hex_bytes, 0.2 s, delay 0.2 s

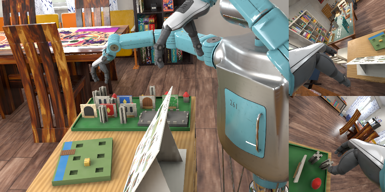R -267 610 1652, 0 100 -1, -82 0 58, 51, tips 15 14 124, 21 80 126, 4 80 126. L 67 260 828, 0 100 0, 90 0 44, 96, tips 15 12 123, 21 -106 124, 4 -106 125. Base. Camera 734, -3 40 92, 100 8 0

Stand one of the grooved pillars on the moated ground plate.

7FE802816800800800789800800800800800800800800800800800800800800800000800800800800800800800800800800800800
